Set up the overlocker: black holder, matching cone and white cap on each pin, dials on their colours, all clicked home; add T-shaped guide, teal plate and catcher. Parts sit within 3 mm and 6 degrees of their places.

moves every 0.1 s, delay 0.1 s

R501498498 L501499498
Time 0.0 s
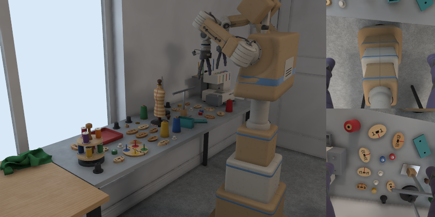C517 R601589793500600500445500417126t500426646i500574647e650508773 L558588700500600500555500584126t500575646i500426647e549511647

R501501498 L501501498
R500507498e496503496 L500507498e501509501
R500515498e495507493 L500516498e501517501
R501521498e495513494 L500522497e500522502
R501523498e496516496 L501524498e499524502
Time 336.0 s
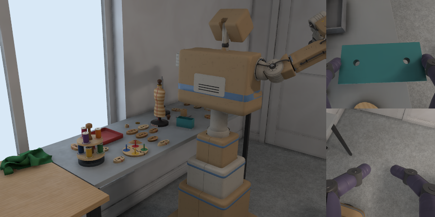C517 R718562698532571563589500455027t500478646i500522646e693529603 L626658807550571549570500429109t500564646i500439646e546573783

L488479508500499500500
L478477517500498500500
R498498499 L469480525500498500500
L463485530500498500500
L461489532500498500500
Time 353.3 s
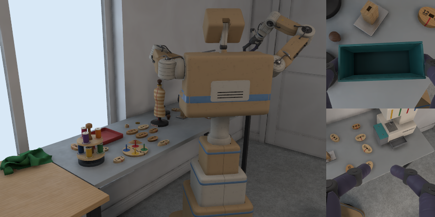C517 R639562768472571565592500539027t500478646i500522646e695529688 L541641744503585553600500495104t500561646i500441647e492557704

B511450523
B511447524
B512445524
B513441526
B514438527
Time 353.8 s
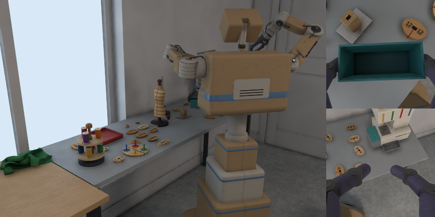C517 R654562783467571562589500547027t500478646i500522646e716529708 L558641751499585553600500503104t500561646i500441647e513557706

B514438527
B514436528
B515433530
B516431531
B516430531
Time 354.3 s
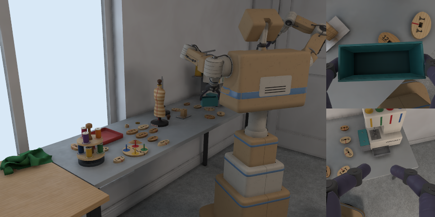C517 R671561805460571558583500556027t500478646i500522646e741529737 L579641762493585553599500514104t500561646i500441647e539557713

B516430531
B516429532
B516428532
B516428531
B516428532
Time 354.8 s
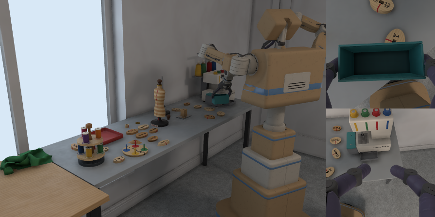C517 R687562831453571553575500566027t500478646i500522646e765529772 L601641777486585552597500526104t500561646i500441647e567557723

B516429532
B516429532
B516431530
B515432529
B515432530
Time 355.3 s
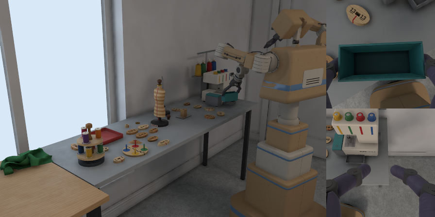C517 R700562859447571547567500574027t500478646i500522646e784529809 L621641795480585550593500538104t500561646i500441647e594557737

B515436529
B514438528
B513438527
B513442525
B513444525
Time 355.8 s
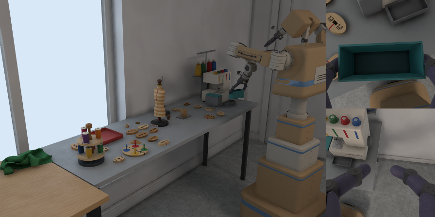C517 R708562885443571541558500581027t500478646i500522646e798529845 L637641813475585547588500548104t500561646i500441647e616557752

B511448523
B510451522
B510454520
B510457519
B509461518
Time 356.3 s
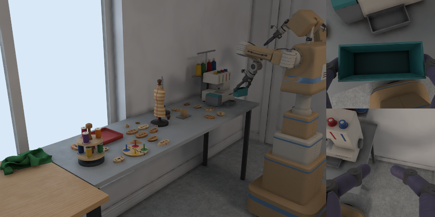C517 R713562904439571536552500586027t500478646i500522646e806529874 L648641827471585545584500555104t500561646i500441647e633557766

B507466515
L500499497500500500500 B506470513
L500498497 B505474512
B505478510
B504482508
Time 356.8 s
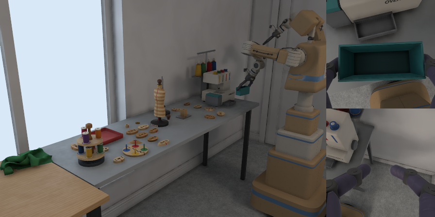C517 R715562920437571532546500589027t500478646i500522646e809529894 L655641839468585543580500560104t500561646i500441647e643557776

B503487506
B501491504
hold
hold
hold
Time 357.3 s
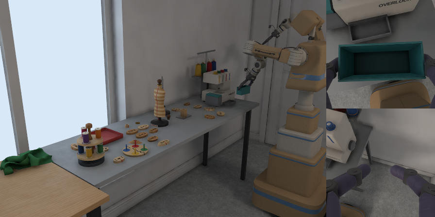C517 R716562925436571531544500590027t500478646i500522646e810529900 L657641842467585542579500561104t500561646i500441647e647557779

hold
hold
hold
hold
hold
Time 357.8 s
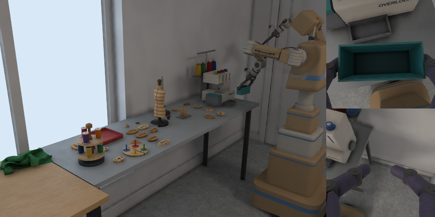C517 R716562925437571531544500590027t500478646i500522646e811529900 L657641842467585542579500561104t500561646i500441647e647557779

L496499500500495500500
L492500502500489500500
L491500503500487500500e511498512
L492500503500489500500e512494512
L495499501500493500500e508494507
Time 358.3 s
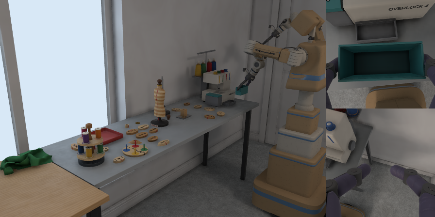C517 R716562925437571531544500590027t500478646i500522646e810529900 L654641843463585537570500571104t500561646i500441647e650557783

hold
hold
hold
L485502510504500502500
L471507520507500503500
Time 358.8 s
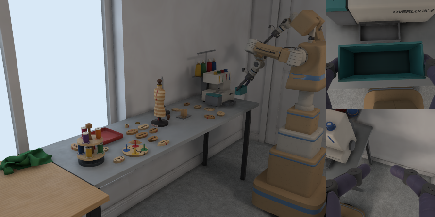C517 R716562925436571531544500590027t500478646i500522646e810529900 L652642845460585536566499575104t500561646i500441647e652555784

L469512521507500503500
L474514517507500503500
L480517514506500502500
L485521511505500501500
L490525507503501501500
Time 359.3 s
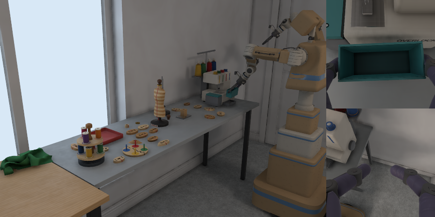C517 R716562925436571531544500590027t500478646i500522646e810529900 L638650856456578544565494575104t500561646i500441647e649563783

L494525504502501501500
L497518501
L499510499
L500506498
L501504498
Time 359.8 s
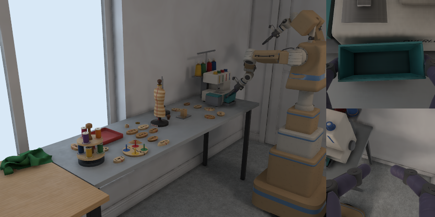C517 R716562925436571531544500590027t500478646i500522646e811529900 L635660858456577546566493575104t500561646i500441647e650572784

L502502495
L502500492
L500499492
L500499494499500499500
L498500497497500496500
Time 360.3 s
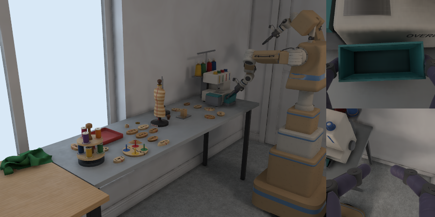C517 R716562925436571531544500590027t500478646i500522646e810529900 L636662856456577547566493575104t500562646i500441647e649573783

L496501500494500493500
L495502501494500493500
L495503501495500495500
L497503501496500498500
L500503501497500501500
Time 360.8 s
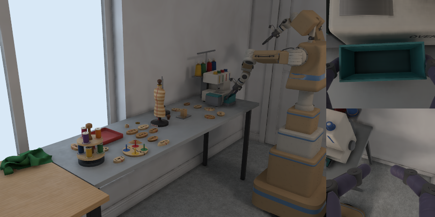C517 R716562925436571531544500590027t500478646i500522646e810529900 L634664857464584540566493575104t500563646i500442647e650572784

L502505502496500503500
L503505503495500504500
L503503501497500503500
hold
hold
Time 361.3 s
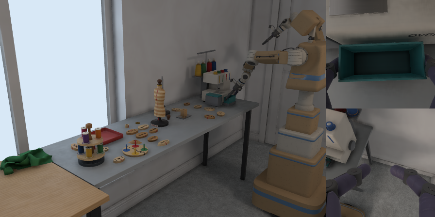C517 R716562925436571531544500590027t500478646i500522646e810529900 L635666858460585535566501575104t500562646i500441647e656575789

hold
Lt500490501i500514501
Lt500499500i500500501
Lt500502500i500498500
Lt500504500i500496500
Lt500508500i500492500
hold
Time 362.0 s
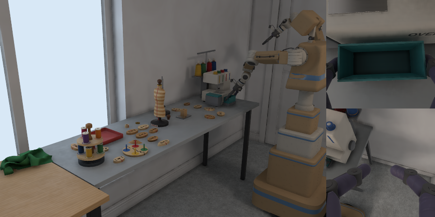C517 R716562925437571531544500590027t500478646i500522646e810529900 L635666858460585535566500575109t500564645i500439647e656575789

Lt500503501
Lt500499501i500499500
L500498499
Lt500499500
L502492498
L503481496
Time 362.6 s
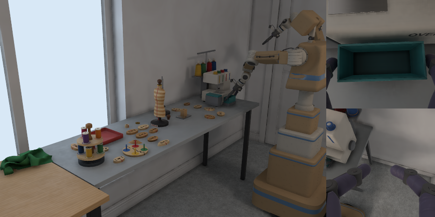C517 R716562925436571531544500590027t500478646i500522646e810529900 L635666858460585535566500575122t500569646i500431647e656575789

L502471491500501500500
L499462486500502501500
L495458481501502501500
L491456477502502501500
L489457475501502502500
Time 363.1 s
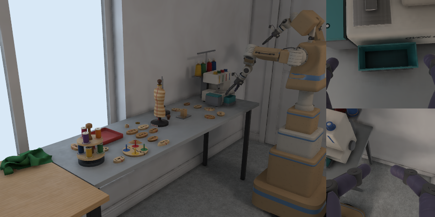C517 R716562925436571531544500590027t500478646i500522646e810529900 L635652854460584536568501573122t500569646i500431647e649562783

L489455474501503502500
L489455474502503502500
L489456474502503502500
L488455473502503502500e492472463
L488456473502504502500e494474461
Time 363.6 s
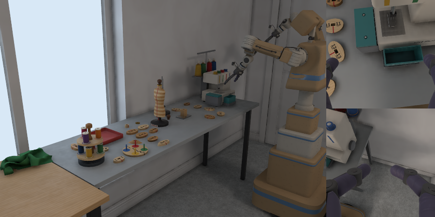C517 R716562925436571531544500590027t500478646i500522646e811529900 L629626840459581542572500569122t500569646i500431647e640546765

L488456473502504502500
L488457474502503502500
L488456473502503502500
L488457473502504502500
L488457474502504502500
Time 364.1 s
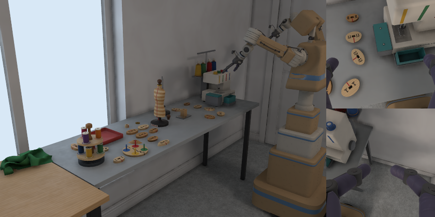C517 R716562925436571531544500590027t500478646i500522646e811529900 L623605827459577548576500565122t500569646i500431647e638534741

L488457474502503502500
L488457474502503501500
L488458474502503501500e509494468
L489458474502502502500
L489459474502502502500
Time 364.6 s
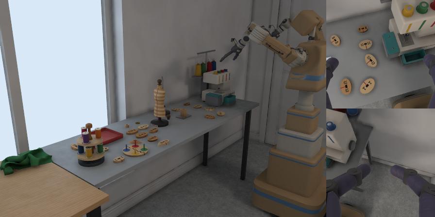C517 R716562925436571531544500590027t500478646i500522646e810529900 L615579812460573555581500559122t500569646i500431647e642531720

L490464477502502501500
L491472480501501501500
L494483487501501501500
L498492495
hold
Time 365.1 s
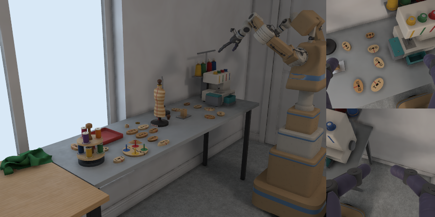C517 R716561924437571531544500590027t500478646i500522646e810529900 L610563801461570559583500556122t500569646i500431647e645530710

hold
hold
hold
hold
L502498500
hold
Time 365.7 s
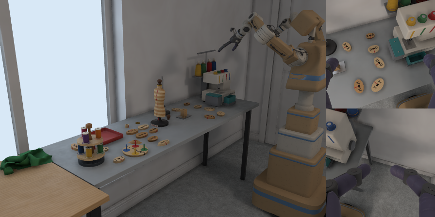C517 R715562924437571531544500590027t500478646i500522646e810529900 L610562801461570559583500556122t500569646i500431647e645530710

hold
L501499499
hold
hold
hold
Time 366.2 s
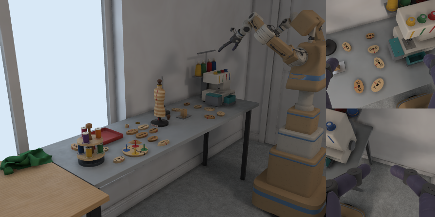C517 R716562924437571531544500590027t500478646i500522646e810529900 L610562801460570559583500556122t500569646i500431647e645530710

hold
hold
hold
